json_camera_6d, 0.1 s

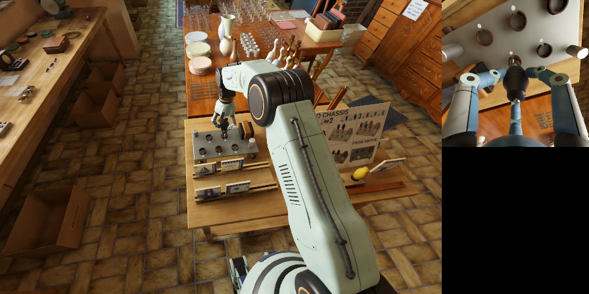R 19 -108 856, -2 59 81, -72 -57 39, 39, tips 0 -27 146, 24 14 146, -24 15 146. Base. Camera 769, 0 -59 -81
{"arm": {"position": [0.019, -0.108, 0.856], "rotation": [-0.690, 0.579, -0.435, -0.724, -0.567, 0.394], "gripper": 0.039, "thumb": [0.000, -0.027, 0.146], "index": [0.024, 0.014, 0.146], "middle": [-0.024, 0.015, 0.146]}, "base": [0.000, 0.000, 0.000]}

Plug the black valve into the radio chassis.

{"arm": {"position": [0.019, -0.103, 0.864], "rotation": [-0.690, 0.578, -0.435, -0.724, -0.567, 0.394], "gripper": 0.024, "thumb": [0.000, -0.010, 0.139], "index": [0.005, 0.001, 0.136], "middle": [-0.003, 0.003, 0.136]}, "base": [0.000, 0.000, 0.000]}
